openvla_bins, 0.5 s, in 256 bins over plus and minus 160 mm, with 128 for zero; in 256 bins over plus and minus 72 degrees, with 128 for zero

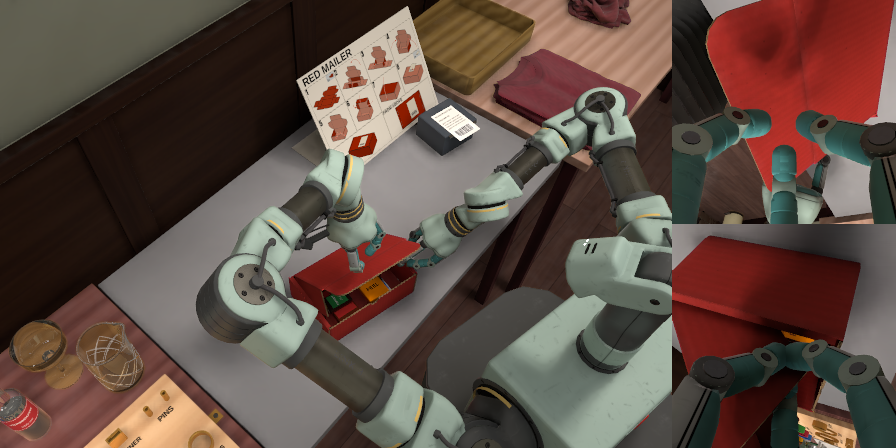R 155 77 1278, -58 49 65, 12 84 -53, 1, tips 0 -5 146, 6 4 146, -12 8 148. L 46 58 1107, 18 56 81, -81 -39 44, 20, tips 0 18 146, 16 -9 147, -16 -9 147. Base. Camera 1185, 0 -59 -81

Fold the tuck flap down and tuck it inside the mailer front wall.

128 128 128 128 128 128 0 128 127 129 128 128 129 128 129 129 139 120 133 127 128 128 37 128 128 128 128 128 128 128 128 128 128 128 128
